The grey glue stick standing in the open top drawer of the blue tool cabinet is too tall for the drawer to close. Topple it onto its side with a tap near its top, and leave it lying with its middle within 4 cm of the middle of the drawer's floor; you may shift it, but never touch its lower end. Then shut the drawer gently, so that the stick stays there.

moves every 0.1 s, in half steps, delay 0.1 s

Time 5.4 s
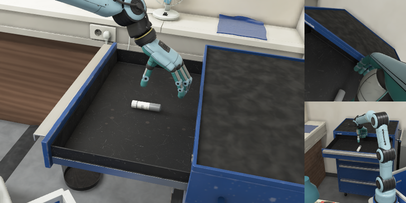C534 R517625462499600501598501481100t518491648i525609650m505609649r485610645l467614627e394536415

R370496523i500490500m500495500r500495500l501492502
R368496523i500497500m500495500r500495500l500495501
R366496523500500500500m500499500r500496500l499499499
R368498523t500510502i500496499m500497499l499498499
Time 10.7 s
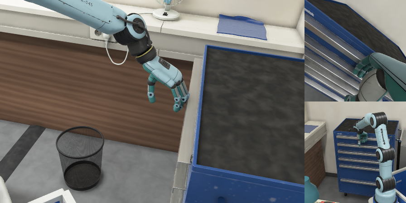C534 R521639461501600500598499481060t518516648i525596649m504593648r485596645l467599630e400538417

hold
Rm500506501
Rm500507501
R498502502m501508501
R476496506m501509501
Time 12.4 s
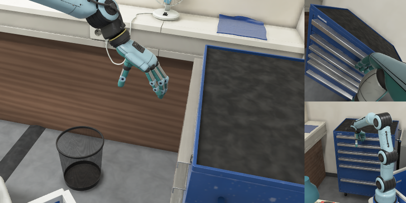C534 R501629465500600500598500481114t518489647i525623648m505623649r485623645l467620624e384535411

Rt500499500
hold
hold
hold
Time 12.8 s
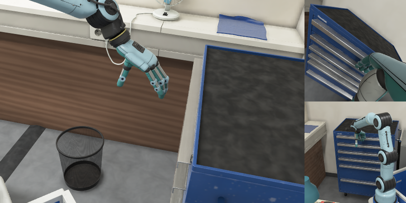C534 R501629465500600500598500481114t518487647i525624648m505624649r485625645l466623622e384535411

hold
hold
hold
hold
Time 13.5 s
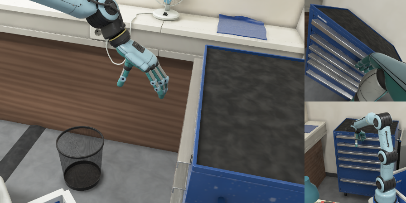C534 R501629465500600500598500481114t518487647i525624648m505624649r485625645l466623622e384535411

done
